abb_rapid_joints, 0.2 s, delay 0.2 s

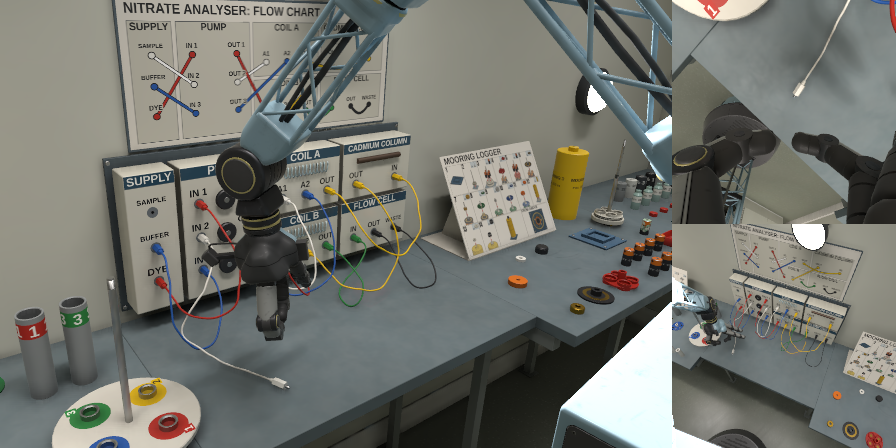R joints -23 38 -1 105 -6 44 73, 647 211 153, -8 -12 -99, 68 -73 3, 16, tips 0 -21 158, 30 125 157, 0 19 160, -30 125 157. Torso joints 521. Base. Camera 13 701 652, 67 -65 -37, -68 -73 3
MoveAbsJ [-22.6,38.1,-1.1,104.5,-5.6,44.4,73.2], vmax, fine, tool0;
g_MoveTo 16.0;
Set_thumb [0.0,-20.8,157.8];
Set_index [30.3,124.7,157.0];
Set_middle [0.0,18.5,160.0];
Set_ring [-30.3,124.8,156.9];
Set_torso [520.6];
Set_base [0.0,0.0,0.0];

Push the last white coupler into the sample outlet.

MoveAbsJ [-22.3,48.1,-4.3,97.3,-2.2,43.6,80.8], vmax, fine, tool0;
g_MoveTo 15.8;
Set_thumb [0.0,-20.7,157.9];
Set_index [30.3,124.3,157.3];
Set_middle [0.0,18.4,160.1];
Set_ring [-30.3,124.9,157.0];
Set_base [0.1,0.0,0.0];
